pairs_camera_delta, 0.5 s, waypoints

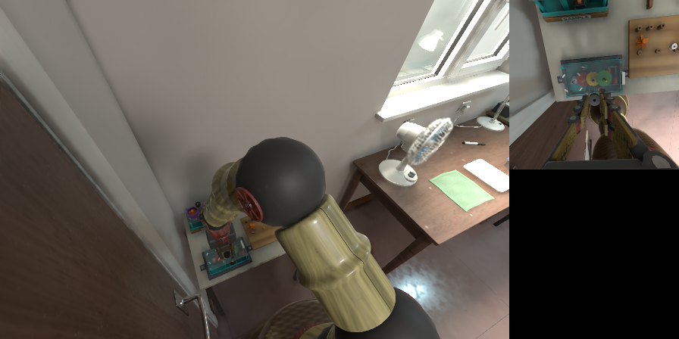R -109 321 853, 1 67 74, 94 -27 22, 22. Camera 977, 0 -67 -74

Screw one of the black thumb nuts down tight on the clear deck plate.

position x=-17 y=+16 z=+3 rotation rx=-0.6 ry=-2.6 rz=-1.8 grip=-9
